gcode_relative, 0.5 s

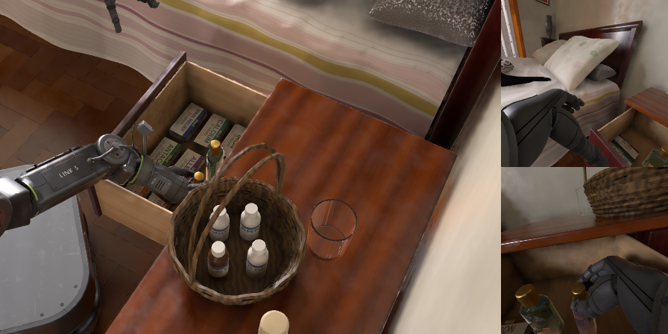R 488 -118 100, 69 30 -65, 40 -92 0, 21, tips 13 20 105, 20 53 105, 6 53 106, -8 36 47, -18 35 43. L 440 204 272, 41 -64 -65, -88 -46 -10, 81, tips 13 10 103, 18 -89 104, 3 -89 105, -11 -90 102, -24 -88 86. Camera 332 -808 1214, 20 52 -83, 96 -29 5

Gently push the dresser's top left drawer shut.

T1 G91 G1 X0.0 Y0.0 Z0.0 A0.0 B0.0 C0.0 S35.0
T1 M100 (thumb) 0.0 -6.4 0.1
T1 M100 (index) 0.1 8.3 0.0
T1 M100 (middle) 0.0 8.2 -0.5
T1 M100 (ring) 0.1 -0.8 3.6
T1 M100 (little) 0.0 -0.8 3.3
